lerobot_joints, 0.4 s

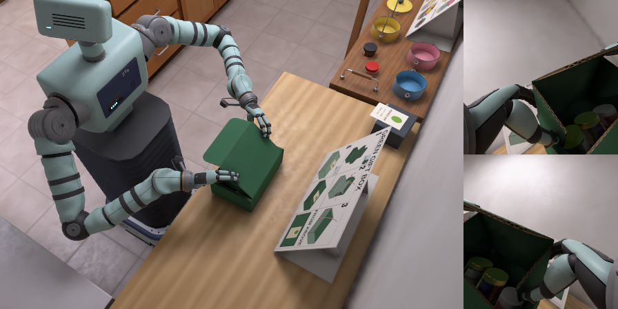R joints 36 42 -40 117 8 -39 81, 537 -48 123, 50 57 -65, 71 15 69, 61, tips 11 3 105, 18 77 106, 4 76 105. L joints 30 58 -34 117 9 -21 81, 539 148 121, 50 -58 -65, -71 16 -69, 60, tips 13 -5 105, 18 -78 106, 4 -78 105. Torso joints 233. Base. Camera 877 -507 1130, -31 45 -84, 85 52 -4
{"right_j1.pos": 36.4, "right_j2.pos": 41.6, "right_j3.pos": -39.7, "right_j4.pos": 117.0, "right_j5.pos": 8.2, "right_j6.pos": -38.9, "right_j7.pos": 80.8, "right_grip.pos": 75, "right_thumb_x.pos": 11.3, "right_thumb_y.pos": 3.3, "right_thumb_z.pos": 104.7, "right_index_x.pos": 18.0, "right_index_y.pos": 77.3, "right_index_z.pos": 105.6, "right_middle_x.pos": 3.6, "right_middle_y.pos": 76.1, "right_middle_z.pos": 105.1, "left_j1.pos": 29.7, "left_j2.pos": 58.3, "left_j3.pos": -33.9, "left_j4.pos": 116.7, "left_j5.pos": 9.1, "left_j6.pos": -20.7, "left_j7.pos": 80.6, "left_grip.pos": 75, "left_thumb_x.pos": 12.6, "left_thumb_y.pos": -4.8, "left_thumb_z.pos": 104.8, "left_index_x.pos": 17.6, "left_index_y.pos": -78.0, "left_index_z.pos": 105.6, "left_middle_x.pos": 3.6, "left_middle_y.pos": -77.5, "left_middle_z.pos": 105.1, "t1.pos": 233.0, "forward.pos": 0.0, "left.pos": 0.0, "turn_left.pos": 0.0}

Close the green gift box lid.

{"right_j1.pos": 41.0, "right_j2.pos": 47.8, "right_j3.pos": -38.4, "right_j4.pos": 120.6, "right_j5.pos": 20.4, "right_j6.pos": -45.4, "right_j7.pos": 82.9, "right_grip.pos": 88, "right_thumb_x.pos": 13.3, "right_thumb_y.pos": -2.7, "right_thumb_z.pos": 104.7, "right_index_x.pos": 18.0, "right_index_y.pos": 80.3, "right_index_z.pos": 105.6, "right_middle_x.pos": 3.6, "right_middle_y.pos": 81.1, "right_middle_z.pos": 105.1, "left_j1.pos": 29.0, "left_j2.pos": 58.7, "left_j3.pos": -33.6, "left_j4.pos": 116.0, "left_j5.pos": 8.8, "left_j6.pos": -19.3, "left_j7.pos": 80.4, "left_grip.pos": 90, "left_thumb_x.pos": 11.9, "left_thumb_y.pos": 7.3, "left_thumb_z.pos": 103.1, "left_index_x.pos": 17.7, "left_index_y.pos": -78.7, "left_index_z.pos": 105.3, "left_middle_x.pos": 3.6, "left_middle_y.pos": -78.9, "left_middle_z.pos": 105.1, "t1.pos": 232.9, "forward.pos": 0.0, "left.pos": 0.0, "turn_left.pos": 0.0}
